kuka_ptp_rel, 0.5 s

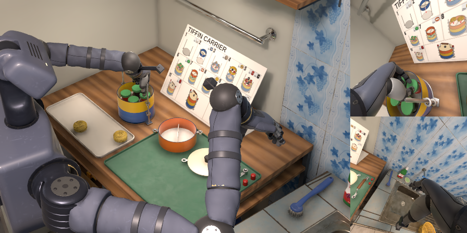R joints 84 46 -53 104 -117 99 -134, 567 -229 393, 0 0 -100, 100 0 0, 96, tips 15 -12 123, 21 106 124, 4 106 125, -13 107 122, -28 104 102. L joints 64 65 -77 92 41 -73 85, 575 466 115, 1 0 -100, -65 -76 -1, 2, tips 15 -34 123, 16 -58 125, 6 -43 75, -10 -40 67, -22 -39 60. Torso joints 710. Base. Camera -93 -1064 1332, 36 69 -63, 88 -47 -1

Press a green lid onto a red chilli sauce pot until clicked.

R: PTP_REL {A1 -0.11, A2 0.34, A3 0.15, A4 0.39, A5 0.14, A6 -0.03, A7 0.08}
L: PTP_REL {A1 1.67, A2 0.33, A3 -1.60, A4 0.63, A5 0.35, A6 -0.23, A7 0.47}
L: GRIP(0.0)
L: SET_thumb({thumb_x -0.1, thumb_y -5.8, thumb_z -1.6})
L: SET_index({index_x 0.9, index_y 7.5, index_z -2.3})
L: SET_middle({middle_x 0.1, middle_y -0.2, middle_z -5.5})
L: SET_ring({ring_x 0.0, ring_y 0.0, ring_z -5.5})
L: SET_little({little_x 1.5, little_y 0.0, little_z -5.2})
